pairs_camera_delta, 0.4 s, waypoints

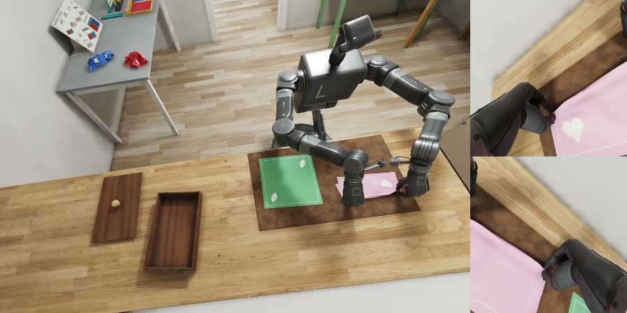R 477 180 946, 9 35 93, 16 92 -36, 0, tips 15 38 123, 17 52 124, 7 45 63, -10 43 56, -22 42 51. L 686 144 942, 8 35 93, -15 -92 36, 0, tips 15 -38 123, 17 -52 124, 6 -45 63, -11 -43 56, -22 -42 51. Base. Camera 981, -11 -49 -86

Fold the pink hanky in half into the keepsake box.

R: position x=+0 y=-2 z=-1 rotation rx=-0.3 ry=+0.0 rz=+0.0 thumb thumb_x=+0 thumb_y=+6 thumb_z=-2 index index_x=+0 index_y=-5 index_z=-2 middle middle_x=+0 middle_y=+0 middle_z=+0 ring ring_x=+0 ring_y=+0 ring_z=+0 little little_x=+0 little_y=+0 little_z=+0 | L: position x=+0 y=-1 z=-1 rotation rx=-0.2 ry=+0.0 rz=+0.0 thumb thumb_x=+1 thumb_y=-5 thumb_z=-2 index index_x=+1 index_y=+3 index_z=-1 middle middle_x=+0 middle_y=+0 middle_z=+0 ring ring_x=+0 ring_y=+0 ring_z=+0 little little_x=+0 little_y=+0 little_z=+0 | base forward=+0 left=+0 turn_left=+0.0
